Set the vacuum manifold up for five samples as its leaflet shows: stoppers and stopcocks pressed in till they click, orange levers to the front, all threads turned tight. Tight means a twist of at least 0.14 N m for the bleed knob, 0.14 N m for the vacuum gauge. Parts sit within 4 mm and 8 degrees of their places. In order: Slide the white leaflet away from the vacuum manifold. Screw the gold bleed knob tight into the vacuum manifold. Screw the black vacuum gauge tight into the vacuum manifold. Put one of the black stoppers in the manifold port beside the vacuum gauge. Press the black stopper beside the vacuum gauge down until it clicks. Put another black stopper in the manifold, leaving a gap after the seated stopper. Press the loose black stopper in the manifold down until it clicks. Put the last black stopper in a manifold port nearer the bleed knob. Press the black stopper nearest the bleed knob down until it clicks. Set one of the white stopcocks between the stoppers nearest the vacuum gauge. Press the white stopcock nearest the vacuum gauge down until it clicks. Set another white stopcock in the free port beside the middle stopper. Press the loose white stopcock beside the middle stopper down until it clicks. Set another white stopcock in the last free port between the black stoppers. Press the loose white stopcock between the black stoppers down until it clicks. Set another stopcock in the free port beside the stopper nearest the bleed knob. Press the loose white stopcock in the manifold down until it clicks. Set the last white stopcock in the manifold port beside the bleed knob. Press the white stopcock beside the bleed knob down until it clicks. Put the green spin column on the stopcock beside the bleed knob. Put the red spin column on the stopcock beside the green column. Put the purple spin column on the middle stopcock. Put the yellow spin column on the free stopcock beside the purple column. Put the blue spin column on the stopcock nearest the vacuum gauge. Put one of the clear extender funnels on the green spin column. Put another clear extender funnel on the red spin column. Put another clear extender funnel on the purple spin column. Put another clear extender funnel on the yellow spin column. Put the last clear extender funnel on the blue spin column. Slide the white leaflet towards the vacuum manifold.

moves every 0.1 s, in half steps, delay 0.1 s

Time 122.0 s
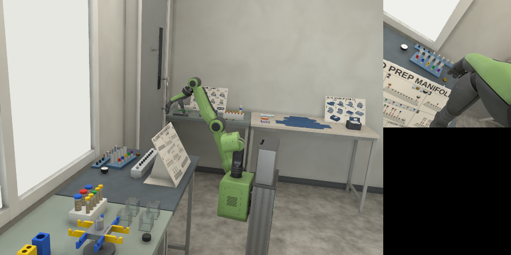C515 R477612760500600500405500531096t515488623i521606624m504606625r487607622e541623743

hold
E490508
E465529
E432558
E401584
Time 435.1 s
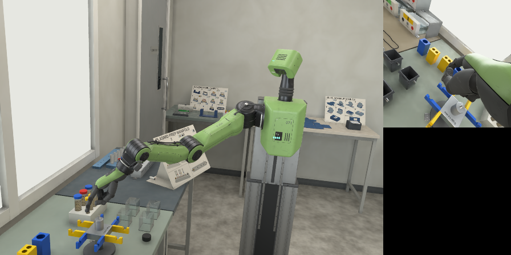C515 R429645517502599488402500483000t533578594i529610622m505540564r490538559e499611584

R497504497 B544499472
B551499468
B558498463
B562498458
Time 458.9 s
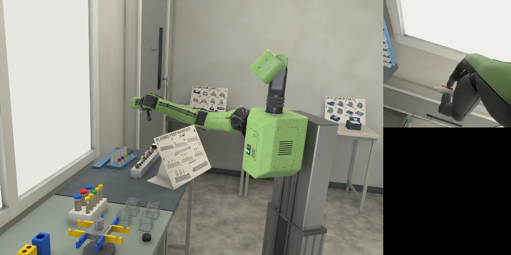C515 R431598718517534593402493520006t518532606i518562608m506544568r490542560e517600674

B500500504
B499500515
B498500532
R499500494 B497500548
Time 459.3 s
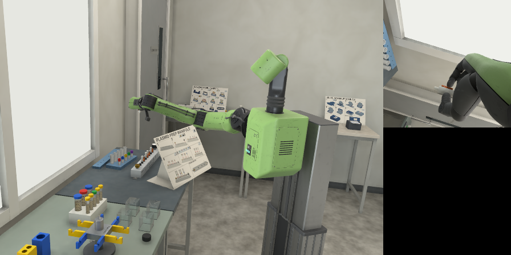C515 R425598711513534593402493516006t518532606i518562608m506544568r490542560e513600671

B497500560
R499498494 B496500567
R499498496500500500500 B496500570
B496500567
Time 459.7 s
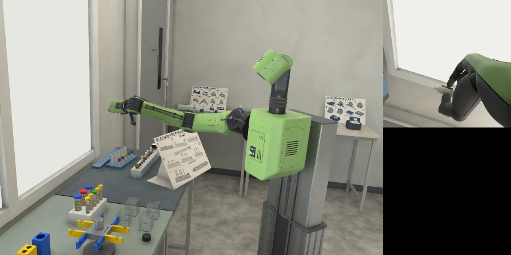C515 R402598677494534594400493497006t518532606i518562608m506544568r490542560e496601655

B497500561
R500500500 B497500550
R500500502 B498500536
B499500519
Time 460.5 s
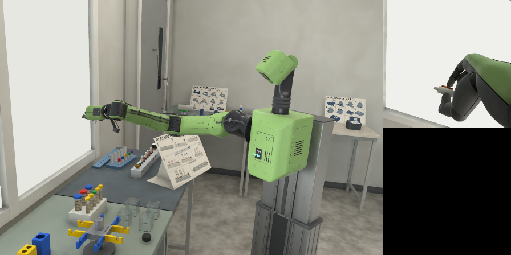C515 R383597641478534591403492479006t518532606i518562608m506544568r490542560e478600634

R490504484 B551501527
B559502531
R501498496 B562502532
B561502532
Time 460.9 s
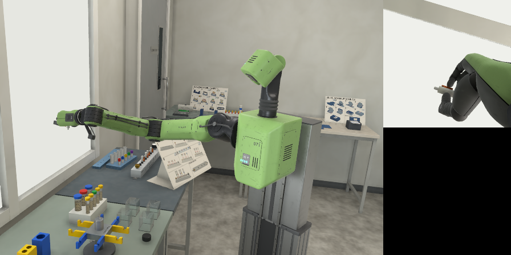C515 R359598603469534589405493470006t518532606i518562608m506544568r490542560e456601607

B557501529
B550501526
B539501521
B526501515
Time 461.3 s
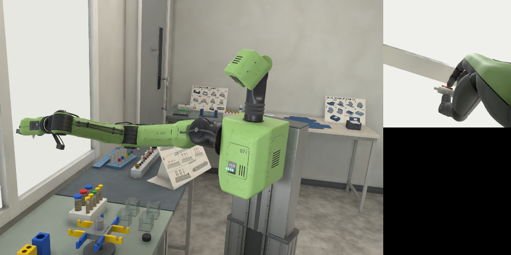C515 R341598568462534586408493462006t518532606i518562608m506544568r490542560e437600581

R506496508 B512500506
B503500496
B499500485
B499500473
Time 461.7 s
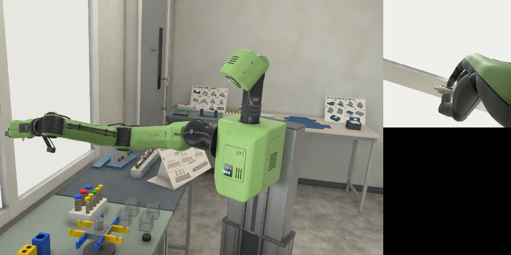C515 R341598569463534587407493463006t518532606i518562608m506544568r490542560e436600579

R498502499500500500500 B500500462
R498502499 B500500452
B500500442
R503498505 B500500434
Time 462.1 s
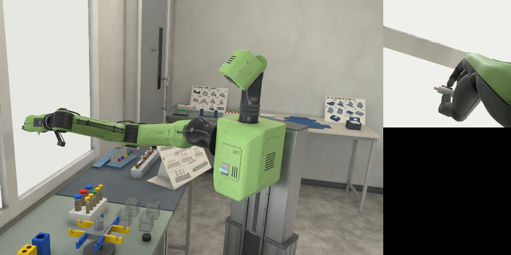C515 R348598597476534591403493477006t518532606i518562608m506544568r490542560e444600595

R503498505 B500500429
R502498502500500500500 B500500425
B500500421
B500500420
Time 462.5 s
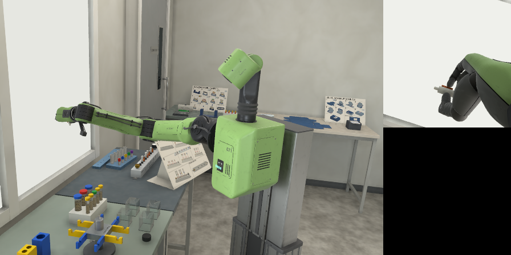C515 R368598642497534594400493499006t518532606i518562608m506544568r490542560e462600618

Rt501501500 B500500423
B500500426
B500500431
B500500438
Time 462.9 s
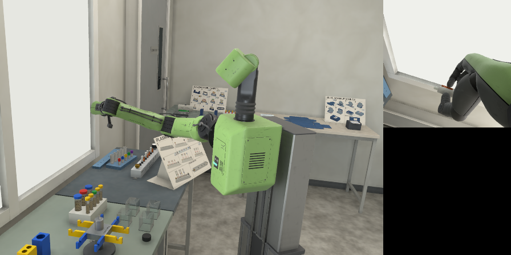C515 R398598681518534592402493521006t519531607i518562608m506544568r490542560e484600636

B500500447
R499500496 B500500456
B500500467
B500500479
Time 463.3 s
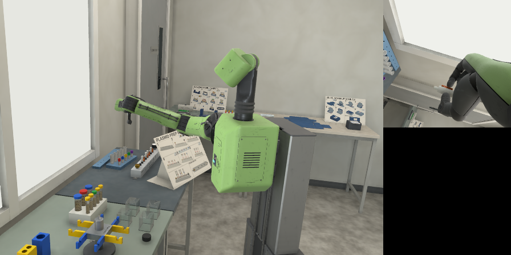C515 R420598701530534589406493534006t519531607i518562608m506544568r490542560e499600645

R498498496 B500500491
R498498495
hold
hold
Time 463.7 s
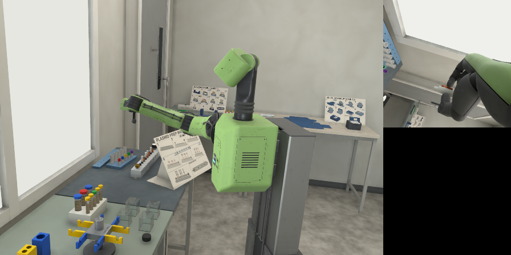C515 R423598702531534589407493535007t519531607i518562608m506544568r490542560e501600646

hold
hold
R500500500
R499506498e500508500
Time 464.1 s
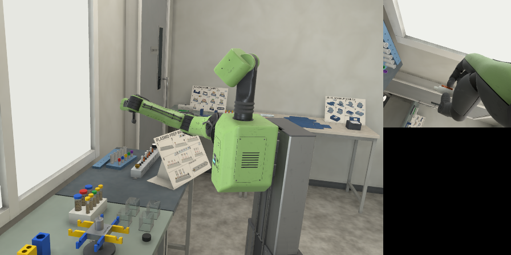C515 R423598702531534589407493535007t519531607i518562608m506544568r490542560e501600646

R499516498e500518500
R500526500e500526500
R500534500e500534500
R500540500e500540500
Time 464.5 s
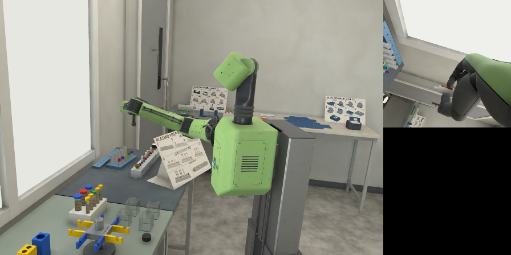C515 R423603702531534589407493535007t519531607i518562608m506544568r490542560e501606646

R499548498e500544500
R499552498e503544501
R500546500e500542500
R500542500t499502498i500497499e500542500
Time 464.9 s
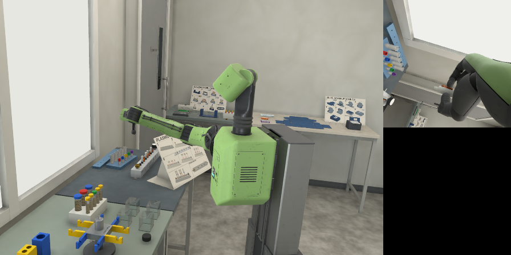C515 R423614702531534589407493535007t519531607i518562608m506544568r490542560e501615646

R500542500500500500500e500542500
R499540498e500542500
R499540498e500542500
R500542500e500542500
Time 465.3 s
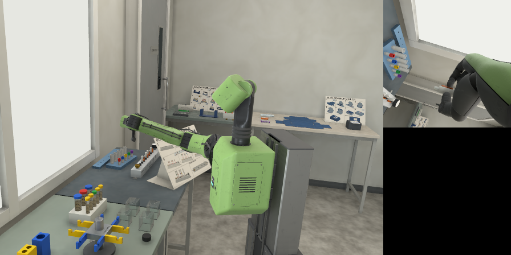C515 R423623702531534589407493535006t518532605i518562608m506544568r490542560e501624646

R500540500e500542500
R500542500e500542500
R499540498e500542500
R501538497e500542500
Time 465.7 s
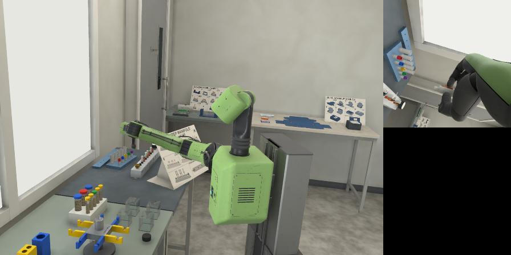C515 R422632702531534589407493535006t518532605i518562608m506544568r490542560e501633646

R502540499e500542500
R500544500t500500501e500544500
R500544500e500544500
R500544500e500544500
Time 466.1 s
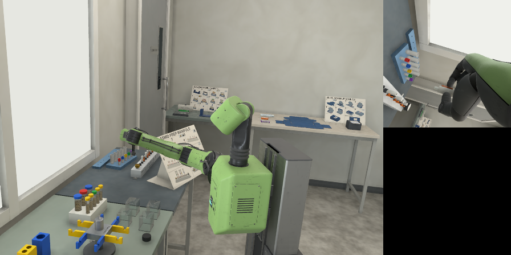C515 R423641702531534589407493535006t518531606i518562608m506544568r490542560e501642646

R500542500e500542500
R500540500e500542500
R499538498e500542500
R499540498e500542500
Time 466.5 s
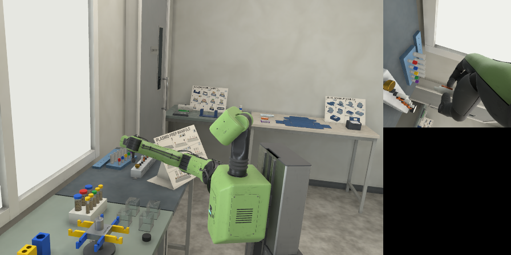C515 R423650702531534589407493535006t518531607i518562608m506544568r490542560e501651646

R500540500e500542500
R500542500e500542500
R500540500e500542500
R501538497e500542500
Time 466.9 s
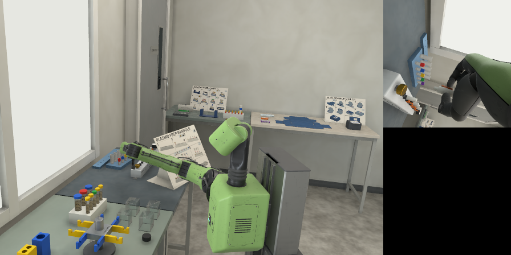C515 R422659702531534589407493535006t518531607i518562608m506544568r490542560e501660646

R501534497e497542499
R500526500e497536499
R500516500e497522499
hold
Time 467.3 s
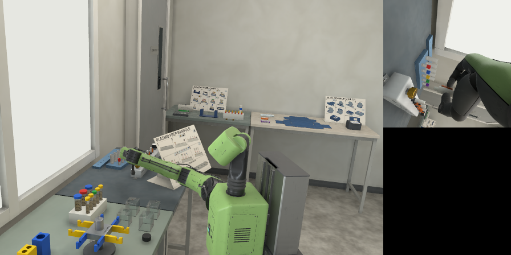C515 R423665702531534589407493535006t518531607i518562608m506544568r490542560e500668646

hold
R500502500
hold
hold
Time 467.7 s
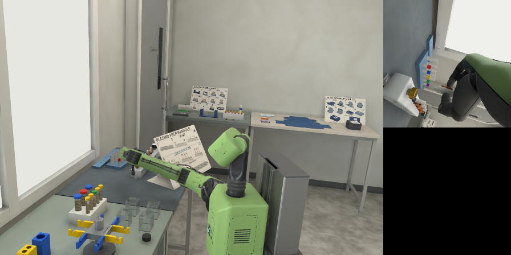C515 R423665702531534589407493535006t518531607i518562608m506544568r490542560e501668646

R508502523500504500500
R514502551500506500500
R516506570500506500500
R515512579
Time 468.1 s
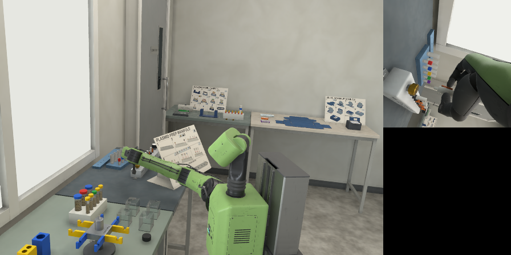C515 R425666711534534588408493538006t518531607i518562608m506544568r490542560e501667646

R513518578
R513520573t500502498
R509522564500496500500i501496498
R507524556500494500500t500503499m500501499r500500499
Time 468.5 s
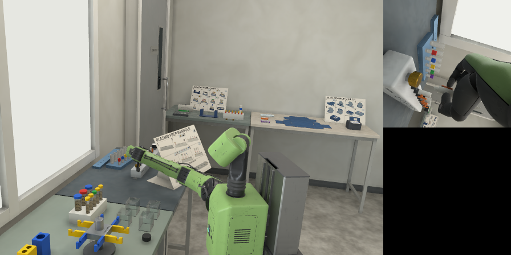C515 R428670727534534588408493538006t518532606i518562608m506544568r490542560e499666646

R505524541500494500500t500503499i501495497m500501498r500500498
R504520529501496502500t500501500i501496498
R502516519501496502500i501497499r501500500
R501512513m500499501r500500501
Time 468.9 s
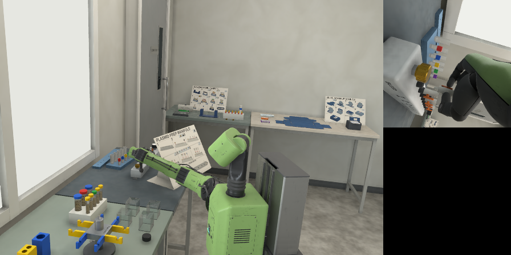C515 R429675734530535589407493535006t518532606i518562608m506545566r490542558e499667645

R500508504i500497498m500499502r500500502
hold
hold
hold
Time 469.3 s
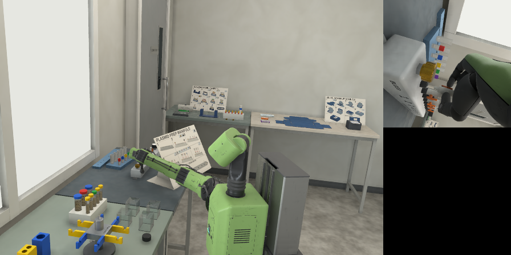C515 R429676735530535589406493534006t518532606i518562608m506544568r490542560e499667645

R500506500497502499500
R500512500493502499500
R497514499494502501500
R499510498
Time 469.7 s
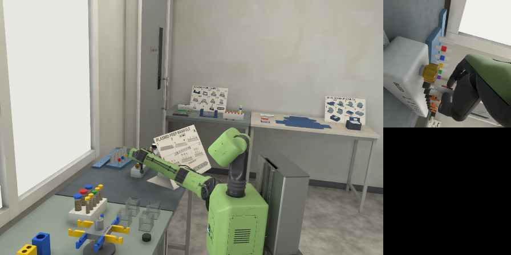C515 R429678735531538587407494536006t518532606i518562608m506544568r490542560e497668644

hold
hold
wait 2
R500502500
R500504500
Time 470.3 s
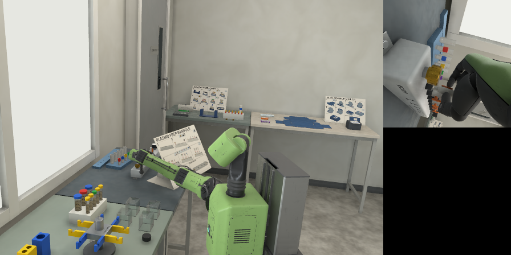C515 R429679735531538587407494536006t518532606i518562608m506544568r490542560e497668644

R500506500
R500506500
R500506500
R500504500
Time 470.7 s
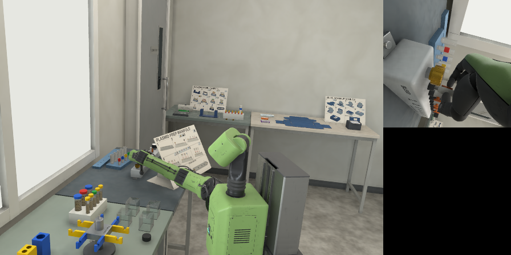C515 R429680735531538587407494535006t518532606i518562608m506544568r490542560e497669644

hold
hold
R500502500
R500504500500498500500
R499506498
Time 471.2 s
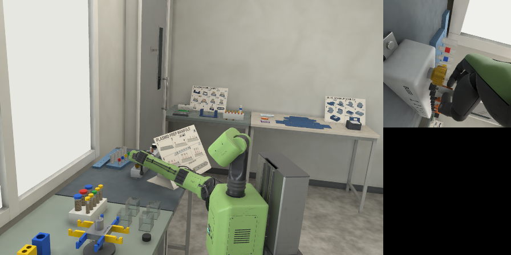C515 R429681735530538587407494535006t518532606i518562608m506544568r490542560e497669644

R499506498
hold
hold
Rt499500500
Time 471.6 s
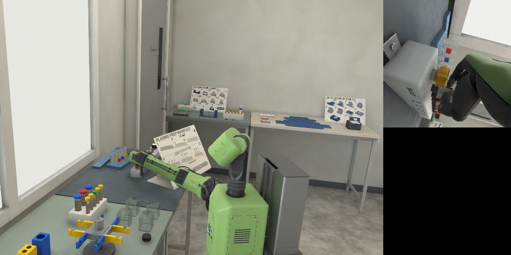C515 R429681735530538588406494535006t518532606i518562608m506544568r490542560e497669644

Rt499500500i500499500
Rt500499500i500501500
Rt501498500i500502500
Rt501496501i500504499
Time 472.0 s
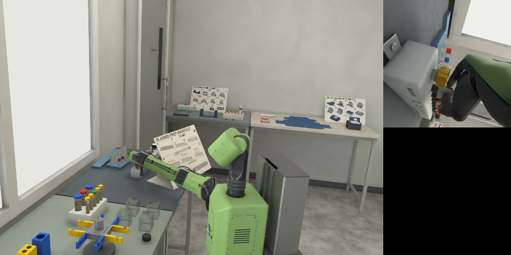C515 R429682735530538588406494535007t518531606i518563608m506544568r490542560e497669644

Rt500495501i499505500
Rt499492501i499509500m500500503r500499503
Rm500500505r500499504
Rt499496499m500500505r500499504
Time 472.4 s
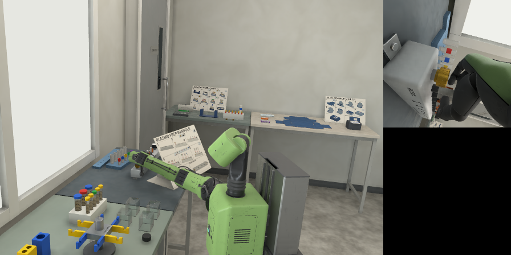C515 R429682735530538588406494535020t518523607i517572608m506543570r490541563e497669644

Ri500501500r500499503
Rm500500502
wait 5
R500498500
R500492500
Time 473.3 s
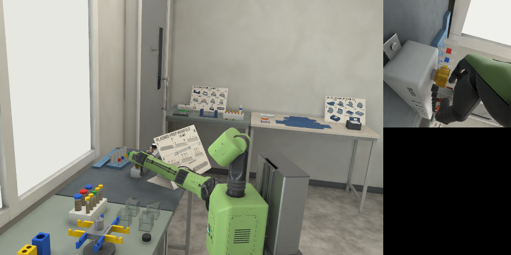C515 R429681735530538588406494535021t517521606i517573608m506543574r490540565e497669644

R500484500
R501474497500502500500
R501468493
R498464486500502500500
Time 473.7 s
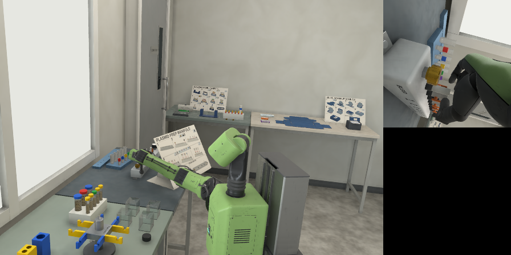C515 R429677735531538587407494536021t517521606i517573608m506543574r490540565e497668644

R496464477500504500500
R494464463500504500500
R492466447500504500500
R489472431500504500500
